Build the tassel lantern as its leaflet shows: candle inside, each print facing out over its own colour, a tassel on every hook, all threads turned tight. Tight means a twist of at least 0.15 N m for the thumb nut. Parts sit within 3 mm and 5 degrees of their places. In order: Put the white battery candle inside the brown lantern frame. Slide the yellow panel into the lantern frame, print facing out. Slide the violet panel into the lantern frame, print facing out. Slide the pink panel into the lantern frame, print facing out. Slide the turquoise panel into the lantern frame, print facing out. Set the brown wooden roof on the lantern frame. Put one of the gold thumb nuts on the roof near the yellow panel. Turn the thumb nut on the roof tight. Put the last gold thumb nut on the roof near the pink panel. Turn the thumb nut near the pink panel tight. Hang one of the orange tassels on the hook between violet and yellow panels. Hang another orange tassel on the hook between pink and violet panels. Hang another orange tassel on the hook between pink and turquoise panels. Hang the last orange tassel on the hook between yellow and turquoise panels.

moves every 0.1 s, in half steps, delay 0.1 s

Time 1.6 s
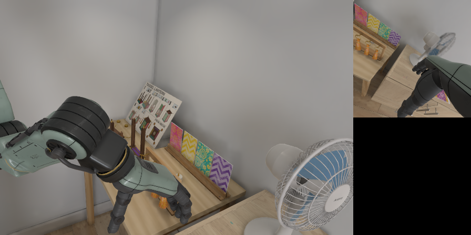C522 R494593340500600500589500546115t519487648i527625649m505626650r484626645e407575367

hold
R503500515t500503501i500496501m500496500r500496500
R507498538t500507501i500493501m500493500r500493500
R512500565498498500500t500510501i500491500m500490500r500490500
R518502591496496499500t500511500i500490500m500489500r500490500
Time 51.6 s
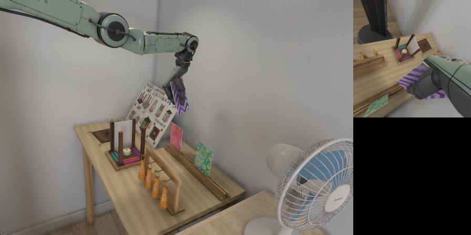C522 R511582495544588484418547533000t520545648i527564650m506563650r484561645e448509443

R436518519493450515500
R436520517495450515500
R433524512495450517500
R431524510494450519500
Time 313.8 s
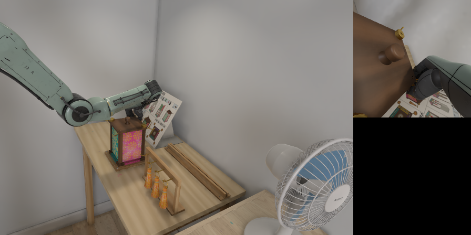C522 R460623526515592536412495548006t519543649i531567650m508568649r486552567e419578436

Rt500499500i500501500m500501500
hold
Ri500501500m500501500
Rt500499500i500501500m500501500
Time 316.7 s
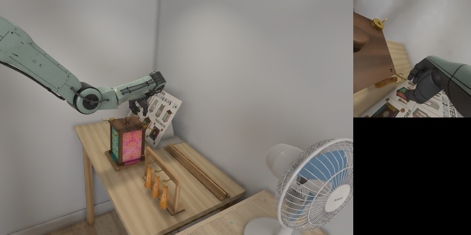C522 R463615537515592536412496548029t519532649i531580650m508580649r487549579e424569444

R500466500e498462498
R498476498e498472498
hold
R500498500
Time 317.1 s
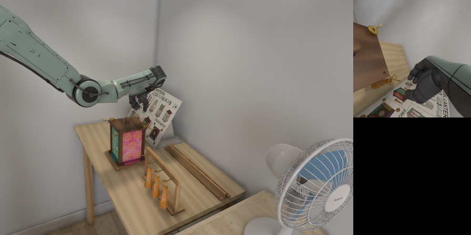C522 R463609537515592536412496548029t519532649i531580650m508580649r487549579e424562444

hold
hold
hold
R502488480500504500500t500503500i500498500m500499501
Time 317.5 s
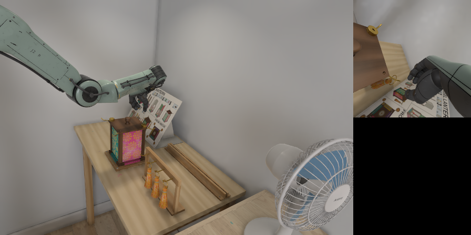C522 R463609537515592536412496548029t519532649i531580650m508580649r487549579e424562444

R506476458502508500500t501503499m500499500
R508464434502510502500t501507498i499496499m500498499r500500498
R511456419501512504500t500501500i500499500m500499500r500500501
R511458406501514504500t500502500i500498500m500498500r500500499
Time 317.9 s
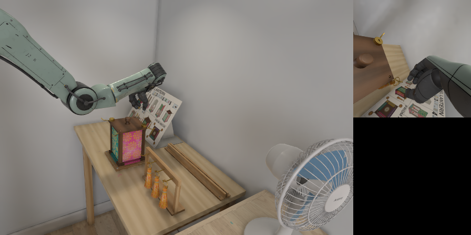C522 R465603527517592536416494553022t520537648i531577650m508578649r487549578e422568438

R512466403501516504500t500505499i500498499m500497499r500500497
R513474399499516504500t500498500i500501500m500499500r500500501
R513478397499516504500t500497501m500501501
R513486395501518504500i500502501
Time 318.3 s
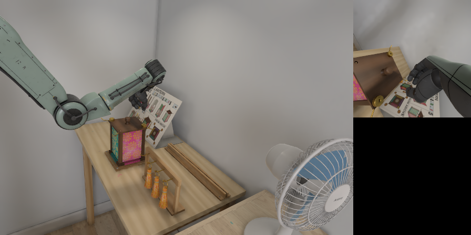C522 R467596505519592535423492563019t520538648i531576649m508577649r487549578e419575425

R513494395501518504500
R513502395499516504500
R513510395499516504500
R513518397501516504500
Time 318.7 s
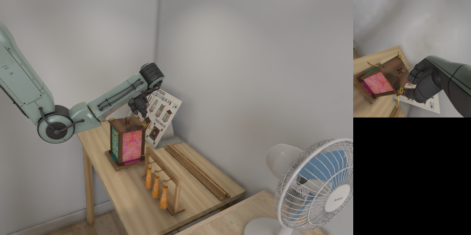C522 R471594482521592534432489572024t520535649i531578650m508578650r487549580e414581413

R515526399501516504500
R515532399499518504500
R512538401499518504500
R511546404499516504500
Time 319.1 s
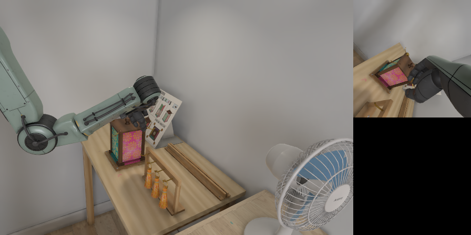C522 R474600460523592532442486580024t520535649i531578650m508578650r487549580e408585402

R513550407499514504500
R512554413500514502500
R510554423500512502500
R507542442500510502500
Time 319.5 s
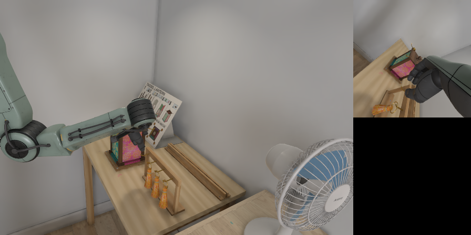C522 R476611440524592531452484586024t520535649i531578650m508578650r487549580e401588395

R505530462498506502500
R504516480
R501506494498502500500
hold
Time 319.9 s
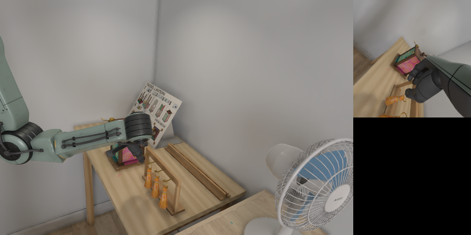C522 R477616433524592530455483588024t520535649i531578650m508578650r487549580e399588393

hold
R502518500
R506540503
R508560503
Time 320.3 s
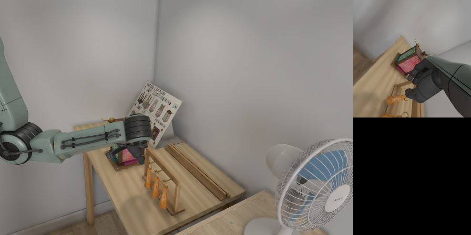C522 R477619433524592529455484588024t520535649i531578650m508578650r487549580e398589393

R509568504
R515558509
R521540510
R528522511
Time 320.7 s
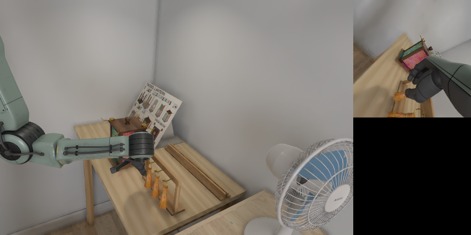C522 R480632434524592529455484588024t520535649i531578650m508578650r487549580e398588393

R532508514
R526502513
R521502510500500500500
hold
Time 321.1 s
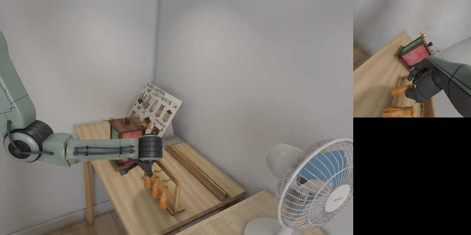C522 R486635437524593529455484588024t520535649i531578650m508578650r487549580e404587394

R502498500
hold
hold
Rt500503500i500498500m500498500
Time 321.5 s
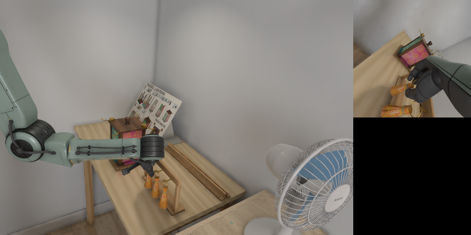C522 R487634437524592530455484588024t520535649i531578650m508578650r487549580e406586394

Rt500506500i500495500m500494500
Ri500495500
Rt500505500i500494500m500494500
Rt500505500i500494500m500494500
Ri500494500m500494500
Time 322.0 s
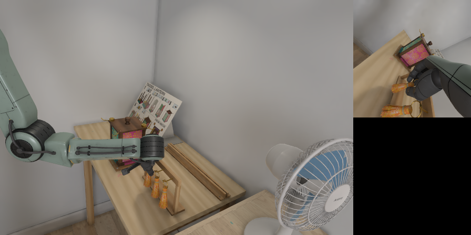C522 R487634437524592530455484588012t520541649i531572650m508572650r487549580e406586394

Rt500500499i500499500m500494500
Rt500504499i499498499m500499499r500500499
Rt501508498i499496499m500498498r500500497
Rt501511497i499495498m500498497r500500496
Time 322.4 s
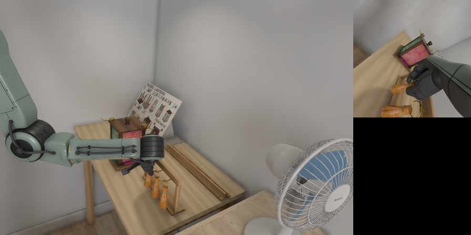C522 R487634437524592530455484588008t519541649i531569650m508567651r487549580e406586394

Rt501508497i499496498m500497498
Ri499496498r500500497
Rt501507498r500500497
Rr500500497
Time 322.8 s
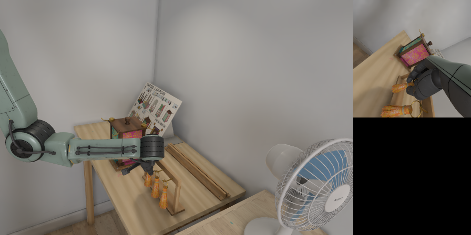C522 R487635437524592530455484588007t519543648i531569650m508568650r487549576e406586394

Rt501508498i499495499r500500497
R500498500r500501497
R498488500r500501497
R492480497r500501497
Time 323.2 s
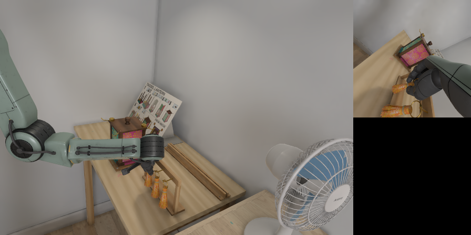C522 R487634437524592530455484588006t519543648i531569650m508568650r487549572e406586394

R484478489m499496499r500501497
R475480483t501509498
R463474479500502500500r500501498
R455464481500506500500t501510497i499494498m500496498r500501499
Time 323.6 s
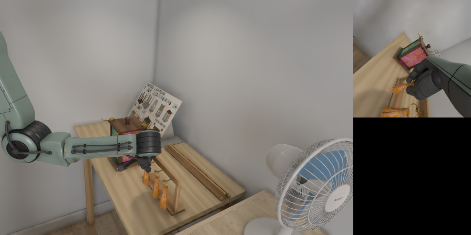C522 R484630435524592530455484588006t519543648i531569650m508567650r487550568e402587393

R456438498500512500500
R461416515500516500500
R467408526500520502500m500497498
R471408535500522502500
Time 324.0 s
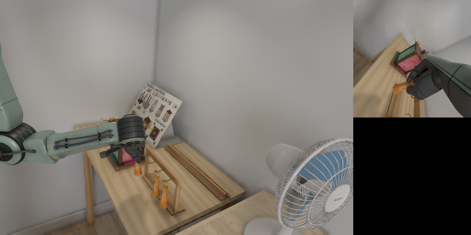C522 R474617434527592527463484591005t519544648i531569650m508567650r487551567e392590393

R477412547502526500500
R487418559502530500500
R502436576502534500500
R518458589502536500500
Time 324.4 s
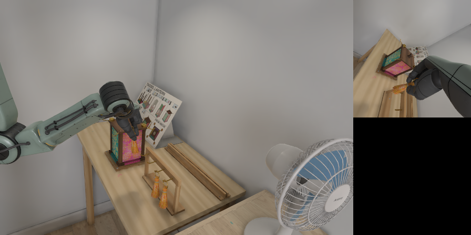C522 R470598443532593521482484597005t519544648i531569650m508567649r487551567e388590395

R536486592502534500500
R546508592502530498500
R551526587502528498500
R554536581502524498500
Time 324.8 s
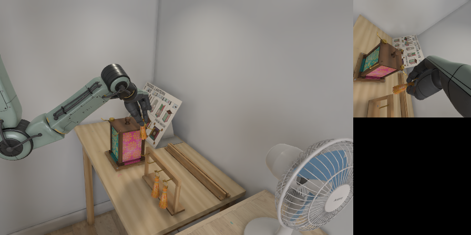C522 R476593462535593512507484598005t519544648i531569650m508567649r487551567e391590399

R557546576500520498500
R558552570500518498500
R553552565502516498500
R544548557503514496500
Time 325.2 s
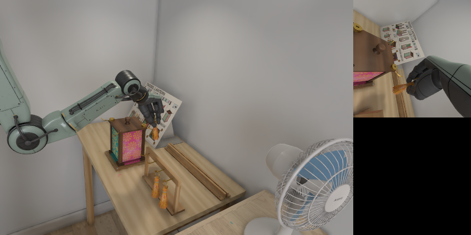C522 R488602479536593506524485596005t519544648i531569650m508567649r487551567e397588406

R521536539501510496500
R496522522
R490510508
hold
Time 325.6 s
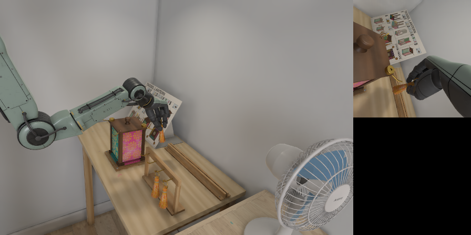C522 R493610488538593503531484594005t519544648i531569650m508567649r487551567e399587410

R500502498
hold
Rt502509497i499493497m500497499
hold
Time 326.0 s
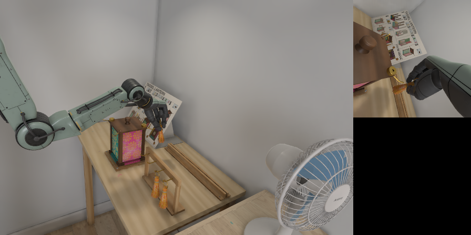C522 R493610488538592504530484594005t519544648i531569650m508567649r487551567e398587409

R498506500
R500518500e500518500
R500532500e502534500
R500534500e502538500
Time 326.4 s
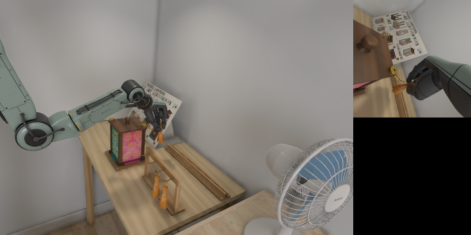C522 R493612488538592504530484594005t519544648i531569650m508567650r487551567e398588409

R500526500e500528500
hold
hold
hold
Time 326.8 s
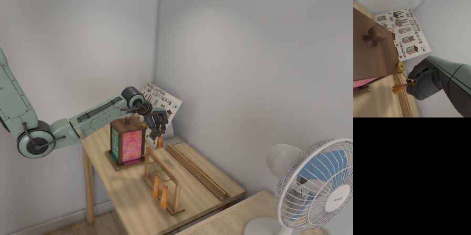C522 R493618488538592504530484594005t519544648i531569650m508567650r487551567e398595409

hold
hold
R494502501499506504500
R484504501499512506500
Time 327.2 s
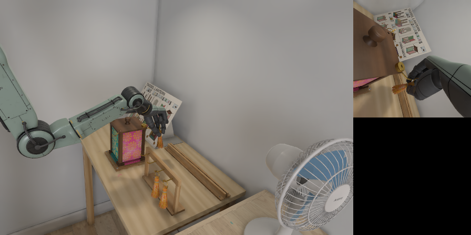C522 R492618488538593504531484594005t519544648i531569650m508567650r487551567e398594409

R477506504497512506500
R475506505497510506500
R477508506
R479514504500502500500
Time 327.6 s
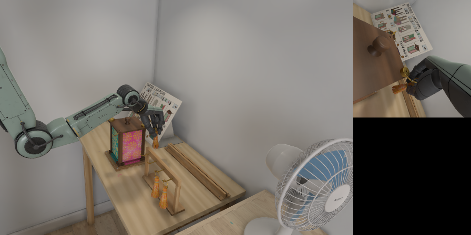C522 R487619489534594499539487591005t519544648i531569650m508567650r487551567e396595410

R486514501t503509498i498493498
R494512501
R498512502
R500514500
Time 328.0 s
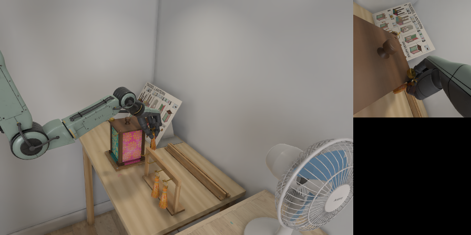C522 R485622489534594499540487591005t520544648i531569650m508567650r487551567e393596408

hold
hold
hold
Rt502506498i499494498m500498499
Rt501502500i500498500m500499500
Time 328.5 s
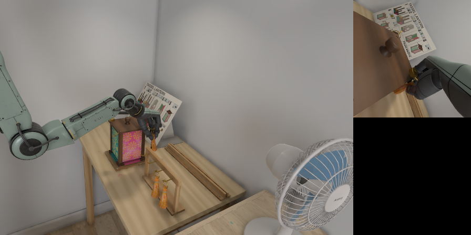C522 R485624489534594499540487591005t520544648i531569650m508567649r487551567e393596408

Rt500499500i500501500m500501500
hold
Rt500499500i500501500m500501500
Rt500499500i500501500m500502500
Rt500497500i500503500m500504500
Rt500493500i499507500m500509500r500499504
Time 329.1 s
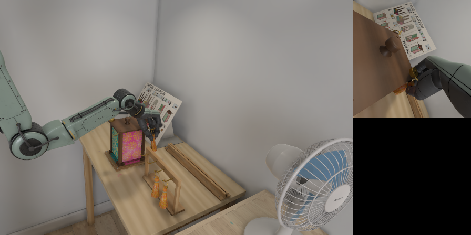C522 R485624489534594499540487591009t520542649i532571651m508568650r487551567e393596408

Rt500491500i499509499m500510500r500499506
Ri500506499r500499506
Rr500499507
Rt500499500r500499506
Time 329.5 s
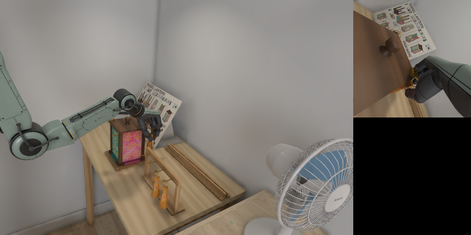C522 R485624489534594499540487591026t519534649i531579650m508579650r487550573e393596408

Rr500499505
Rr500499503
hold
hold
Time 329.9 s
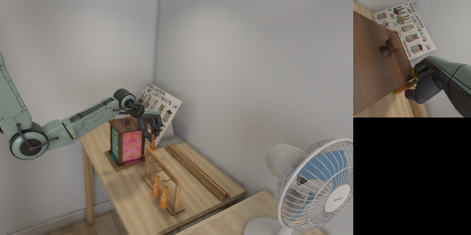C522 R485624489534594499540487591028t519532649i531580649m508580650r487549579e393596408

hold
hold
R520496493
R537490485
